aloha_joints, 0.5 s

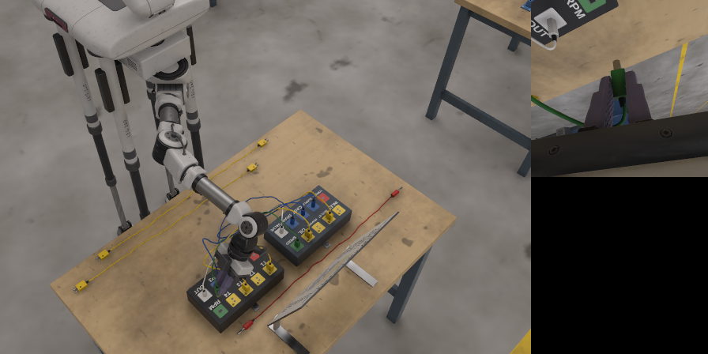R joints 44 105 -109 52 -103 89 -72, 879 -351 213, 0 -59 -81, 98 -16 11, 15. Torso joints 673. Base. Camera 1511 -815 1649, -45 45 -77, 70 71 1
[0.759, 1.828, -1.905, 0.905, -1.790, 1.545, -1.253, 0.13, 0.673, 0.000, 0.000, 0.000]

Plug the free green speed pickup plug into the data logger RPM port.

[0.642, 1.675, -1.960, 0.708, -1.823, 1.437, -1.456, 0.00, 0.673, 0.000, 0.000, 0.000]
